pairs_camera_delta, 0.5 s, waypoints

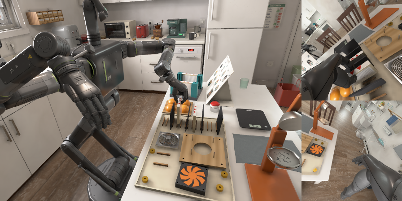R -168 45 554, 6 88 47, 78 26 -57, 96, tips 15 -12 123, 21 106 124, 4 106 125, -13 107 122, -28 104 102. L 172 6 1092, 6 88 47, -97 -7 24, 11, tips 15 -33 124, 24 -58 125, 7 -58 125, -9 -40 59, -21 -39 54. Base. Camera 1452, -6 -88 -47

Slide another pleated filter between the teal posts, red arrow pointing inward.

R: position x=+0 y=+0 z=+0 | L: position x=+25 y=-106 z=+13 rotation rx=+0.1 ry=+1.3 rz=+0.6 grip=-11 thumb thumb_x=+1 thumb_y=-10 thumb_z=-4 index index_x=-1 index_y=+6 index_z=-2 middle middle_x=+0 middle_y=+5 middle_z=-3 ring ring_x=-1 ring_y=-2 ring_z=-3 little little_x=+0 little_y=-1 little_z=-2 | base forward=+0 left=+0 turn_left=+0.0
